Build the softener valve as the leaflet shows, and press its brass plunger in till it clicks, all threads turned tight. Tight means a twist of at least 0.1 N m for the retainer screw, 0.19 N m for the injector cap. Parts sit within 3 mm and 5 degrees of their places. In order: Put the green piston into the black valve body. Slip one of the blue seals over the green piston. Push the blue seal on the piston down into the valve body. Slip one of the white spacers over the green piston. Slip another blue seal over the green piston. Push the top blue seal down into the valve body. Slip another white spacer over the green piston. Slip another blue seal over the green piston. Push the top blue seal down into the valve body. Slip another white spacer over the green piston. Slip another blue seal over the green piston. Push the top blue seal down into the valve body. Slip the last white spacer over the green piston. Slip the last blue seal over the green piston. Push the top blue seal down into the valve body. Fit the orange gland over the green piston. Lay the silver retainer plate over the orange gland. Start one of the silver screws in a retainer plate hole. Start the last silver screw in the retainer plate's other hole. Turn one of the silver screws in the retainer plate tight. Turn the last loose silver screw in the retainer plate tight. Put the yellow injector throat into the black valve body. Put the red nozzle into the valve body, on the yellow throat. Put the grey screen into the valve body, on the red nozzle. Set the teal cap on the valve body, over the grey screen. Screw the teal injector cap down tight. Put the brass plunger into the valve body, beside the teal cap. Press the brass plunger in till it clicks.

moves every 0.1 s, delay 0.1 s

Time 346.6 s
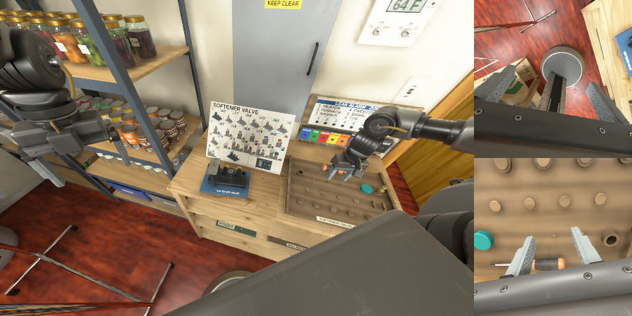C548 R611645349499600500400499506055e642553303 L420573302493599487581513557110e404475254 E480548

R548506498500480499500
R547506497500481500500
R546507497500482500500
R541506498500483500500
R536505498500485499500
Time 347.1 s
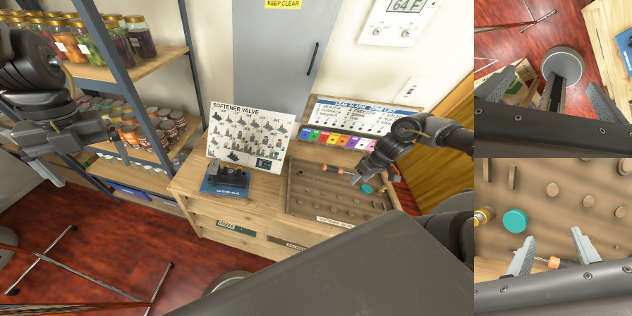C548 R635649347499600500404499472055e647556293 L420573302493599487581513557110e404475254 E480548

R530503498500487499500
R523502499501490500500
R517502499501493500500
R511502499500496499500
R506501500500497499500
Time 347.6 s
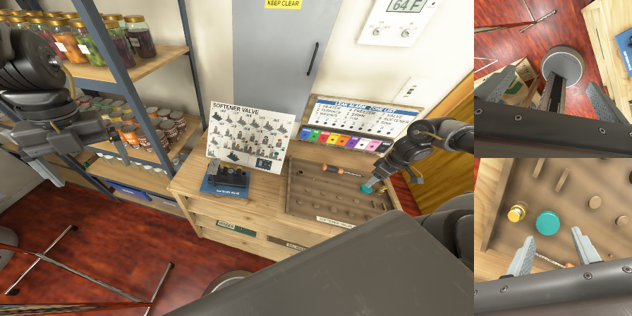C548 R650651347499600500412500453055e647556291 L420573302493599487581513557110e404475254 E480548

hold
R500500500500500500500
hold
hold
R500503500
R500507500
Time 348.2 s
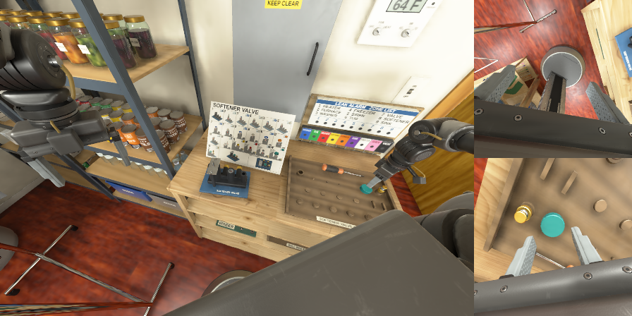C548 R652651347500600500413500451055e647556292 L420573302493599487581513557110e404475254 E480548

R500514500
R500519501
R500520501
R500517501
R500514500
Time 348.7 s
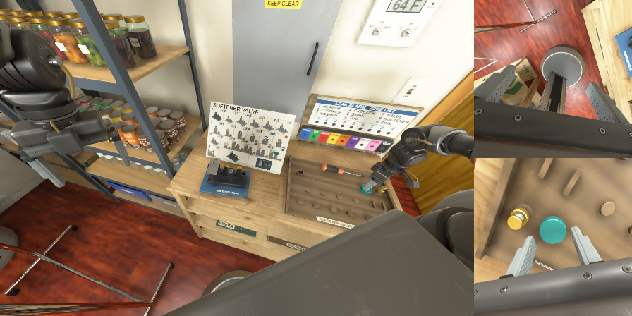C548 R652658347500600500413500451055e646556295 L420573302493599487581513557110e404475254 E480548

R500511499
R500507499
R499504500
R499502500
R500501500
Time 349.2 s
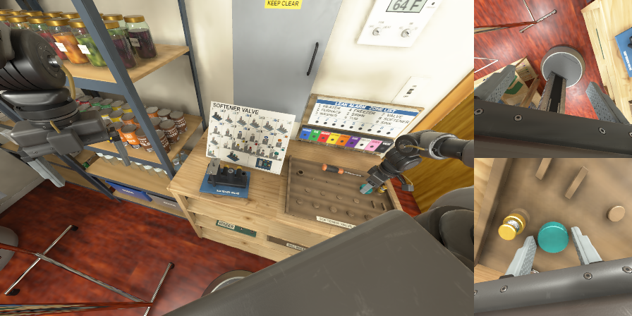C548 R652664347500600500413500451055e644557298 L420573302493599487581513557110e404475254 E480548

hold
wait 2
R500500500500500500494
hold
hold
R500499500500500500494
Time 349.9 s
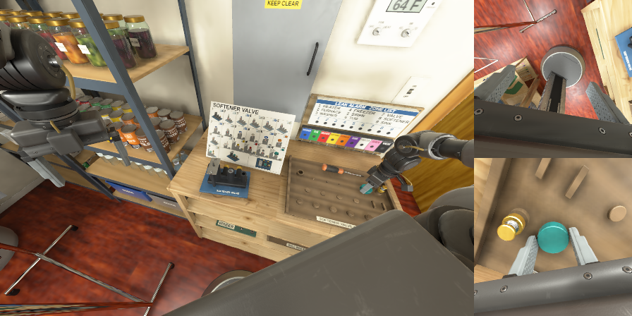C548 R652664347500600500413500451049e644557298 L420573302493599487581513557110e404475254 E480548

hold
R500499500500500500494
hold
R499500500500500500494
R499498500
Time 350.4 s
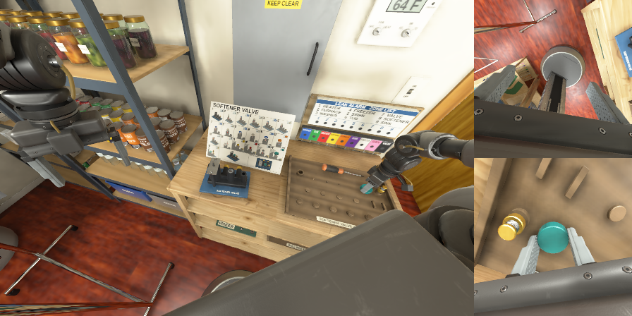C548 R652664347500600500413500451044e644557298 L420573302493599487581513557110e404475254 E480548

R500494499
R500487499500499500500
R498478500500498500500
R492472500500494500500
R482470501500488500500
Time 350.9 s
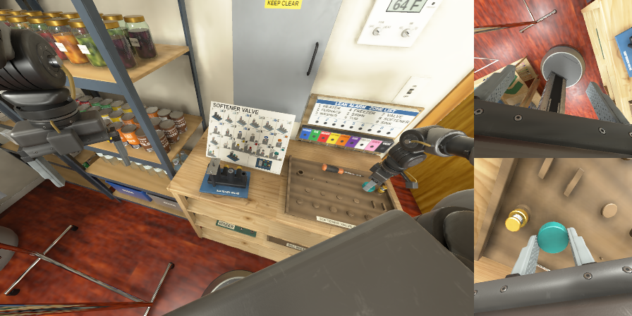C548 R651657347500600500414500449044e646557295 L420573302493599487581513557110e404475254 E480548

R472474501500483500500
R463479502499481500500
R458486502499480500500
R455491503500480500500
R455494502500480500500
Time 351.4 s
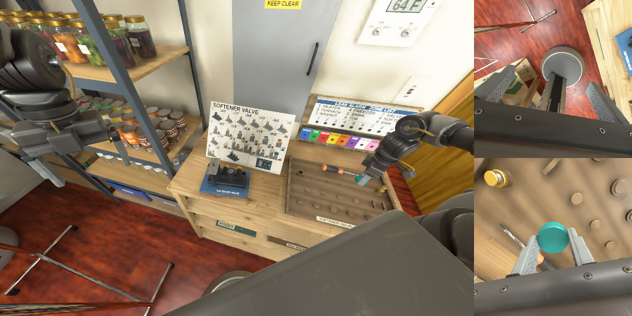C548 R634647348500600500434500425044e647555293 L420573302493599487581513557110e404475254 E480548

R455495502500481501500
R455495501499481501500
R455495502499481500500
R455495503500480500500
R455495502500481501500
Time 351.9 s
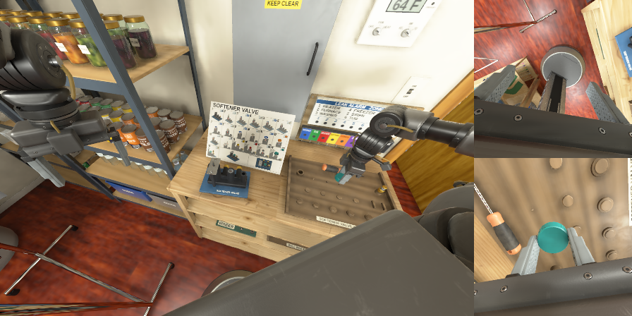C548 R611644349501600500464500407044e643554301 L420573302493599487581513557110e404475254 E480548

R454495502500481501500
R455494502500481500500e481492529 Le500500500
R455494502500480500500e477492530
R456494502500480500500e477492529
R455496502499480500500e473493531
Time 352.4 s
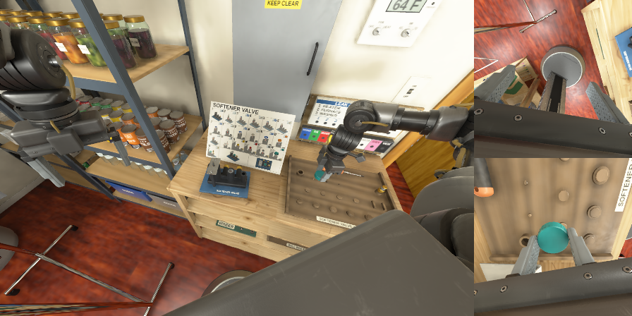C548 R588641350500600500499500400044e634551315 L420573302493599487581513557110e404474254 E480548

R455495502500481500500
R455495502500481501500
R455494502500481501500
R455495502500481500500
R455495502500481500500
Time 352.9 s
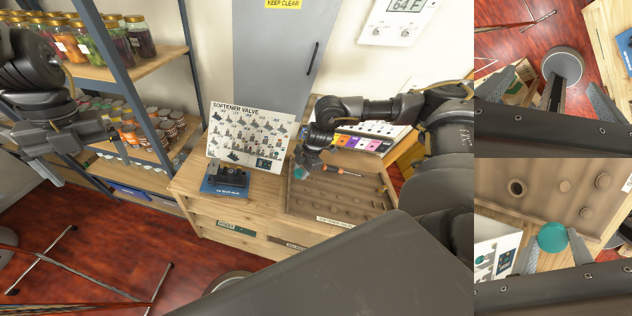C548 R564638351500600500533500406044e619548330 L420573302493599487581513557110e404474254 E480548

R455495502500480500500
R455495502500480500500e462492522
R455495502500481501500e458488520
R455495503500481501500e456488518
R456496503500481500500
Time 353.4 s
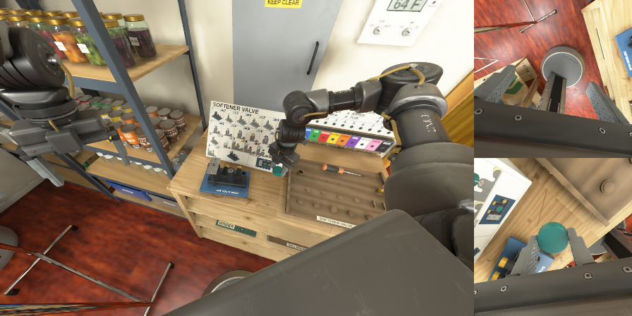C548 R541636352500600500564500423044e598544343 L420572302493599487581513557110e404475254 E480548

R456497504500481500500
R455497504500480500500
R456498505500481500500
R458499505500482500500
R461499504500483501500
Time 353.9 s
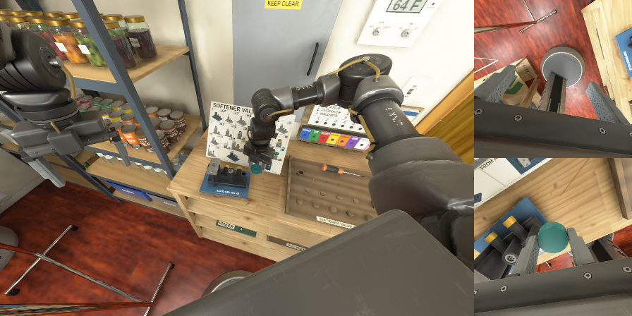C548 R518635354500600500586500450044e575542349 L420573302493599487581513557110e404475254 E480548

R465499504500484501500
R469500504500486500500
R474500503500489500500
R478500503501491500500
R482500503501493500500
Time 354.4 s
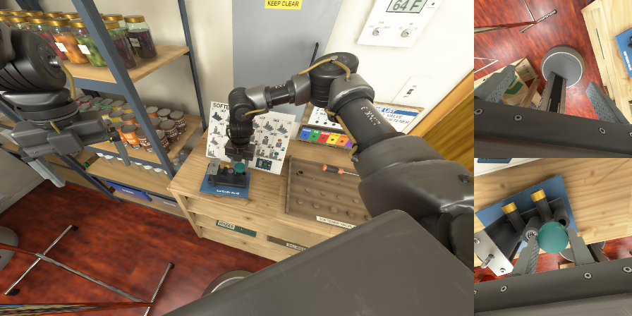C548 R502635356500600500596500473044e558542351 L420573302493599487581513557110e404475254 E480548

R485501502500494500500
R487502501
R487504502
R489507502
R493511501
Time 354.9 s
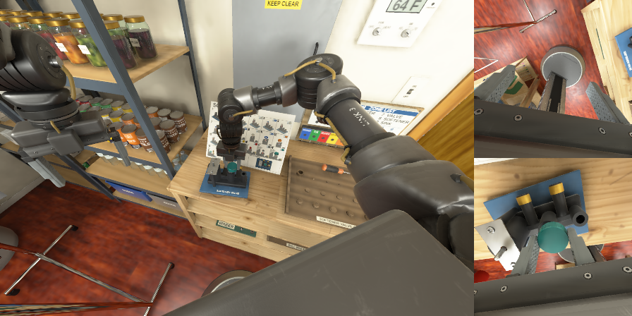C548 R494636357500600500598500479044e549542350 L420573302493599487581513557110e404475254 E480548

R496512500
R499509500
R500505500
hold
hold
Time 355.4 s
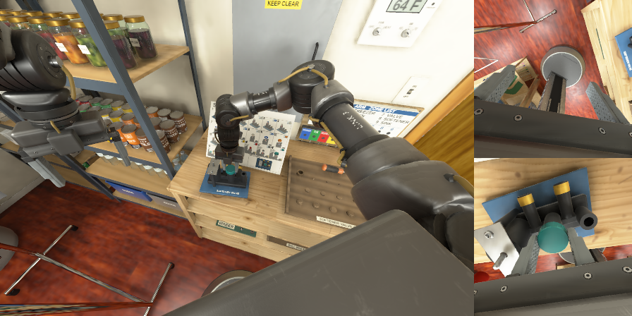C548 R492641357500600500598500479044e547546350 L420573302493599487581513557110e404475254 E480548

hold
R500500500
hold
R500501500
R500502500
R500503500
R500503500
hold
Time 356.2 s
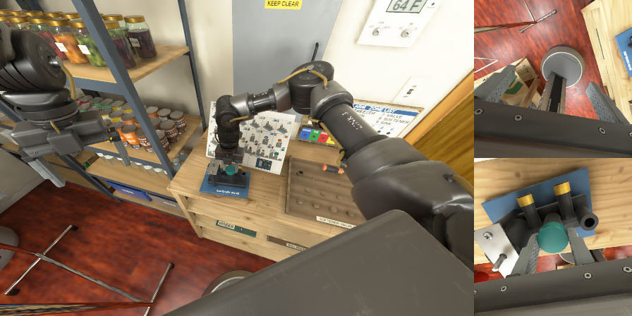C548 R492642357500600500598500479044e547546350 L420573302493599487581513557110e404475254 E480548

hold
hold
R501500500500507500500
R501501500500515500500
R500502500500519500500
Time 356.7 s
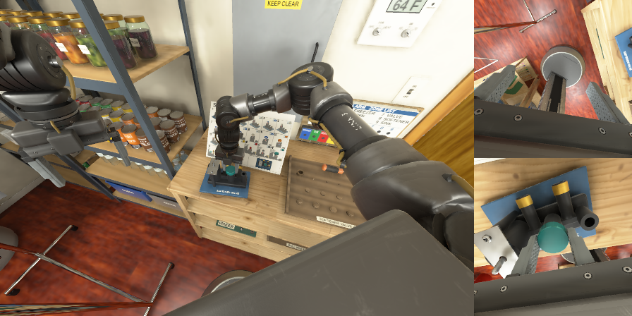C548 R492642358500600500596500473044e547547350 L420573302493599487581513557110e404475254 E480548

R499501500500519500500
R500501500500519500500
R500501500500520500500
R500501500500520500500
R500502500500522500500e500501500
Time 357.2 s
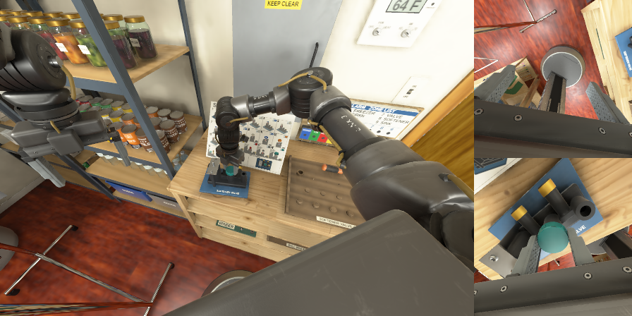C548 R492643358500600500581500441044e547550351 L420573302493599488581513557110e404475254 E480548

R500502500500534500500e499495500
R500502500500547500500
R500502500500554500500e500499500
R500502500500555500500
R500502500500556500500e500500500
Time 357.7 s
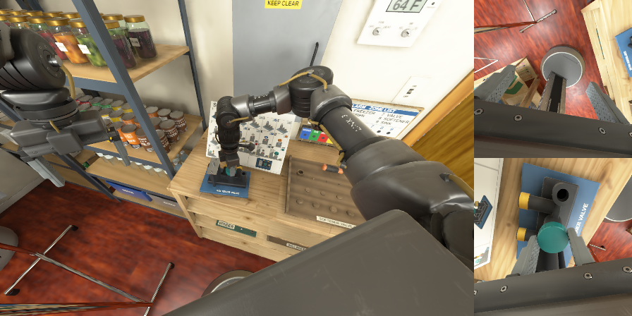C548 R492643358500600500521500402044e547549351 L420573302493599488581513557110e404475254 E480548

R500502500500556500500e500500500
R500502500500556500500e500500500
R500501500500556500500e500499500
R500501500500557500500
R500501500500556500500e498500500
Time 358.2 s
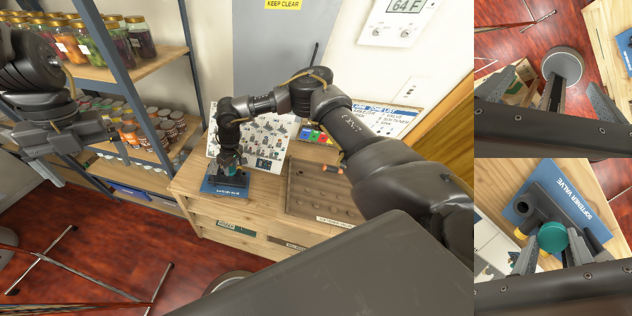C548 R492643358500600500428500430044e547549351 L420573302493599487581513557110e404474254 E480548

R500501500500556500500 Le500499500
R500501500500556500500e499497500
R500501500500556500500e500499500
R500501500500557500500e498499499
R500501500500557500500e500501500
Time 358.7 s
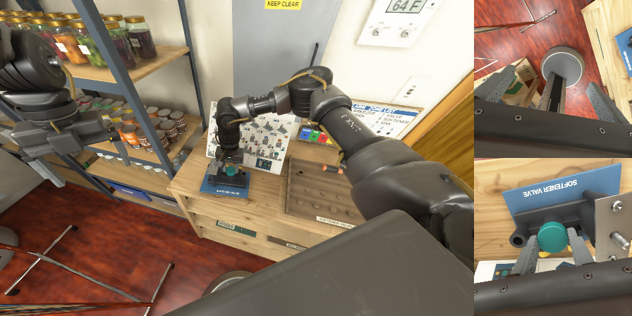C548 R492643358500600500403500523044e547548351 L420573302493599488581513557110e404474254 E480548

R500501500500557500500
R500501500500556500500e499498500
R500501500500556500500
R500501500500556500500e499498500
R500501500500556500500e501499501
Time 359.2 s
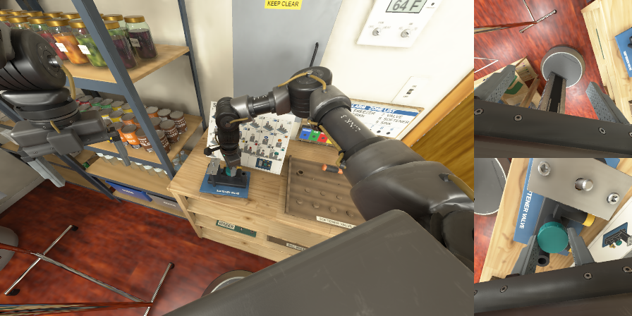C548 R492643358500600500468500595044e547549351 L420573302493599488581513557110e404475254 E480548

R500501500500556500500e500502500
R500501500500556501500e502501500
R500501500500557501500
R500500500500557500500e503507502
R500500500500557500500e501503501
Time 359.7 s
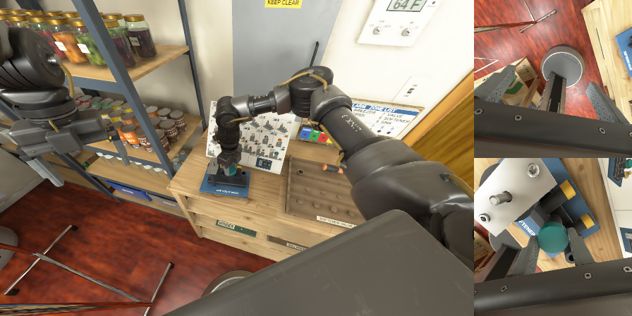C548 R492642358500600500563500578044e547549351 L420572302493599487581513557110e404474254 E480548

R500500500500552500500e499498500
R500500500500533500500
R500500500500513500500
hold
hold
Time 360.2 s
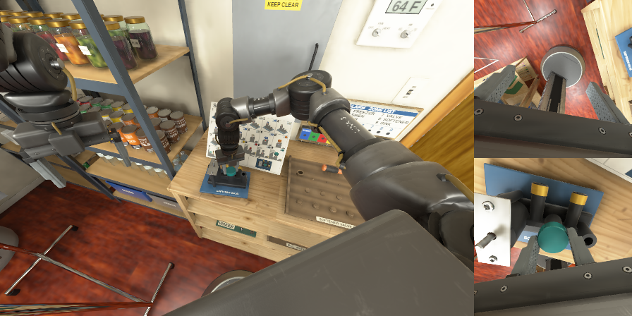C548 R492644358500600500596500529044e547551351 L420573302493599487581513557110e404475254 E480548

R500500500500500500510
R500500500500501500508
hold
R500500499
R500500499500496500500
R500500500500477500500
R500499500500457500500
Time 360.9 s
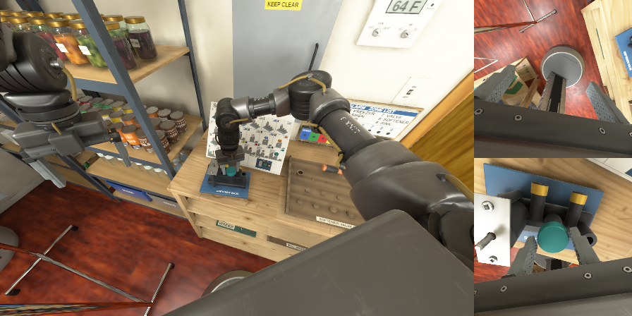C548 R492644357500600500595500530052e547551351 L420573302493599487581513557110e404475254 E480548

R500499500500446500500e496487499
R500500500500444500500
R501500500500444500500
R500500499500444500500e495486498
R500500499500443500500
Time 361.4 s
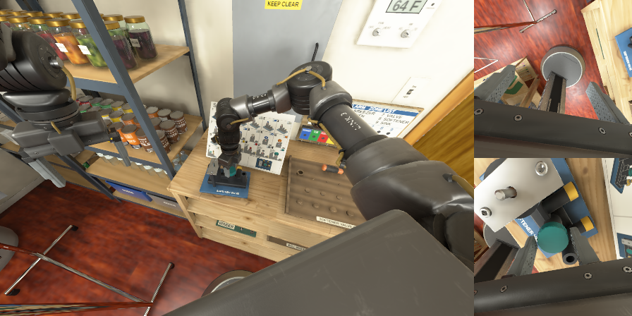C548 R492644358500600500537500593052e546546350 L420573302493599487581513557110e404475254 E480548

R500499500500444500500
R500499500500444500500
R500500500500444500500e492487497
R500500500500444500500
R500500500500444500500e498495499
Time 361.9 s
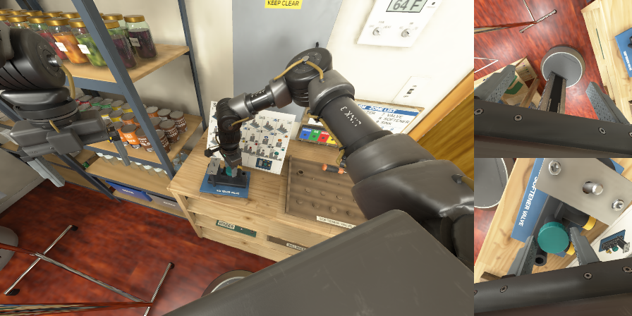C548 R492643357500600500441500581052e543539349 L420573302493599487581513557110e404474254 E480548

R500500500500444500500
R501500500500444500500e500501500
R500499500500444500500e500500500
R500500500500444500500e502503501
R500499500501444500500
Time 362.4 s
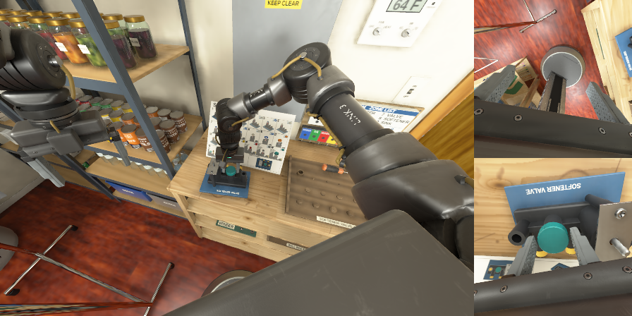C548 R492643357500600500400500492052e542537348 L420573302493599487581513557110e404475254 E480548

R500500500500444500500e500501500
R500500500500444500500
R500501500500444500500e503503501
R500499500500444500500
R501500500500444500500e500501500
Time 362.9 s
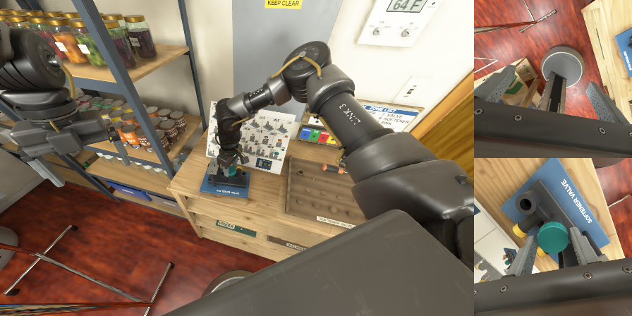C548 R492643357500600500453500412052e542537348 L420573302493599487581513557110e404474254 E480548

R500499500500443500500e501499500
R500500499500447500500e502503501
R500500500500466500500
R500500500500487500500
R500500500
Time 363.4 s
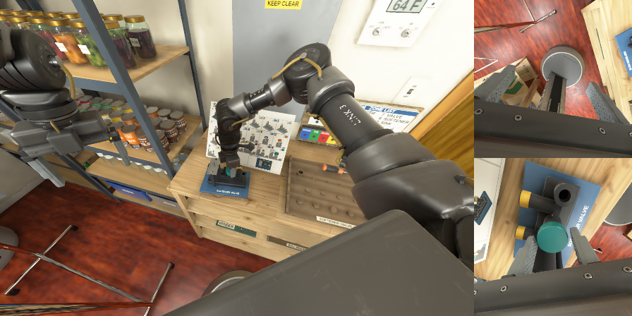C548 R492643357500600500538500408052e542538349 L420573302493599487581513557110e404475254 E480548

R500500500500500500493
hold
hold
R500500500500500500493
hold
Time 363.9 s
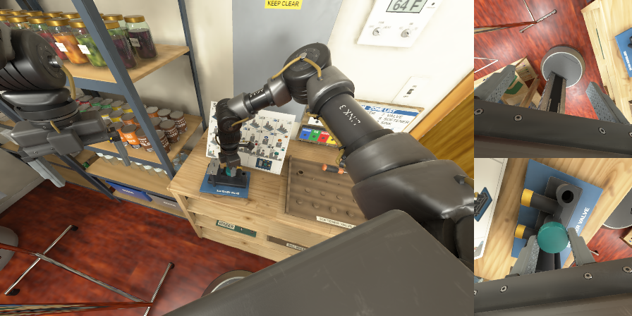C548 R492643357500600500540500409045e542538349 L420573302493599487581513557110e404475254 E480548

R500500500500500500493
R500500500500504500500
R500500500500523500500
R500500500500543500500
R500499500500555500500
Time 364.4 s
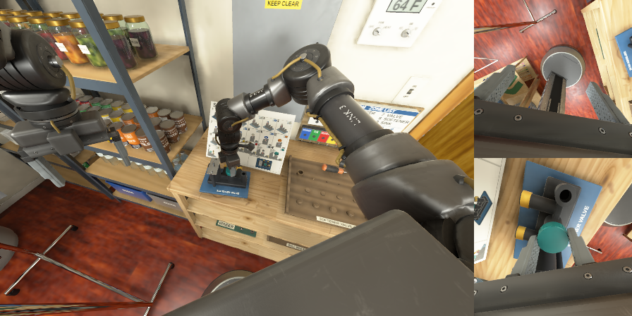C548 R492643358500600500529500404044e542539349 L420573302493599487581513557110e404475254 E480548

R500499500500557500500
R500499500500557500500
R500499500500557500500
R500499500500557500500
R500499500500557500500e506509502
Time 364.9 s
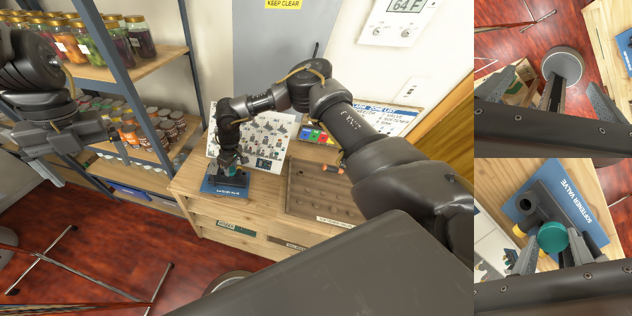C548 R492643357500600500435500424044e546546350 L420573302493599487581513557110e404475254 E480548

R500499500500556500500
R500499500500557500500e503505501
R500499500500557500500e502500501
R500499500500557500500
R500499500500557500500e500497500
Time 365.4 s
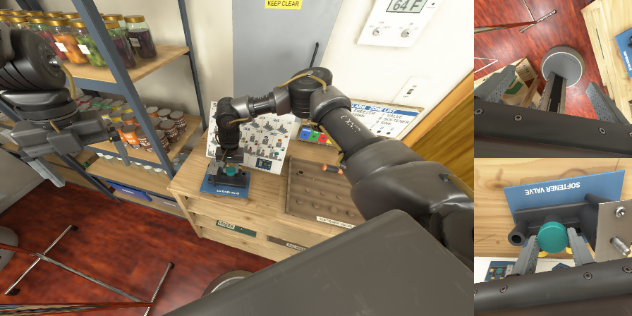C548 R492644357500600500401500515044e547550351 L420573302493599487581513557110e404475254 E480548

R500499500500556500500
R500499500500556500500e500497500
R500499500500557500500e500497500
R500499500500557500500
R500499500500557500500e500498500
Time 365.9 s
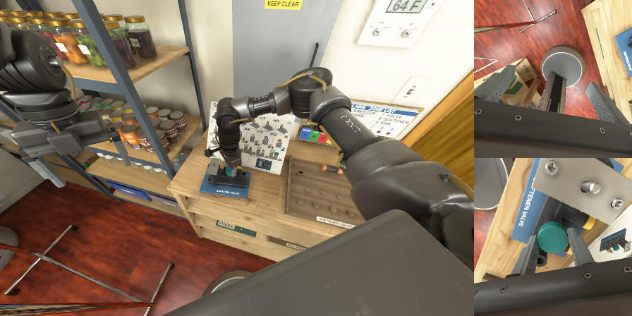C548 R492644357500600500460500592044e547549351 L420573302493599487581513557110e404475254 E480548

R500498500500557500500
R500498500500557500500e499497500 Le500500501
R500498500500557500500
R500498500500556500500e501503500 Le500501500
R500498500500557500500
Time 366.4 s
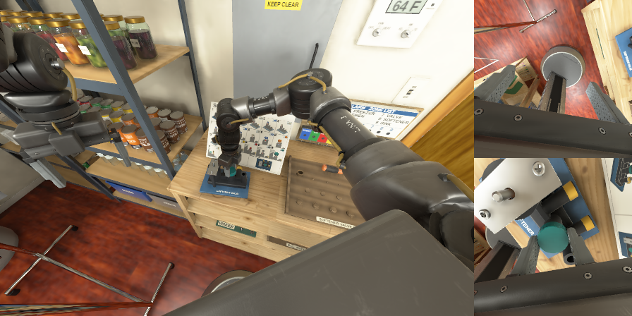C548 R492644357500600500557500582044e548551351 L420573302493599487581513557110e404475254 E480548

R500498500500554500500e499499500 Le500501500
R500498500500535500500
R500498500500513500500
hold
hold
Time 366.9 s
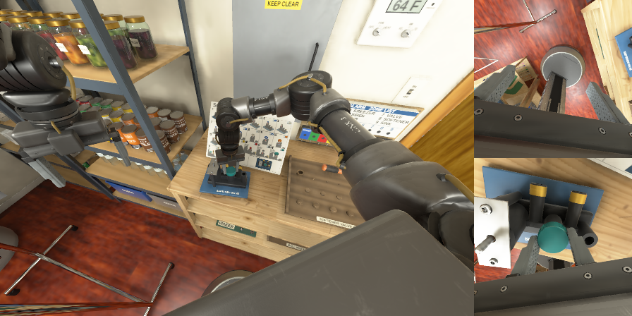C548 R492644357500600500597500525044e548552351 L420573302493599487581513557110e404475254 E480548

R500499500500500500510
R500499500500496500508
R500500500500477500500e497494499
R500500499500457500500
R500500499500446500500
R501500499500444500500e496487499
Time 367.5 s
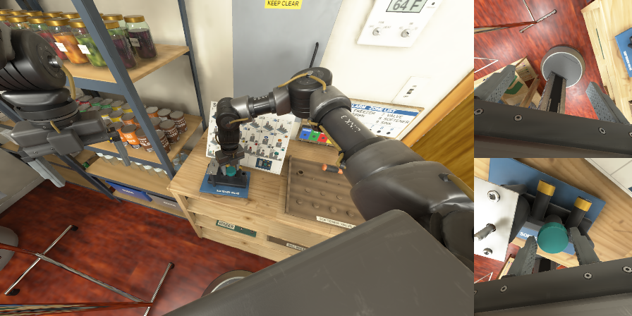C548 R492644358500600500585500553052e547549351 L420573302493599487581513557110e404475254 E480548

R501500500500443500500
R500500500500443500500
R499500500500443500500e494488498
R500499500501443500500
R501499499500444500500
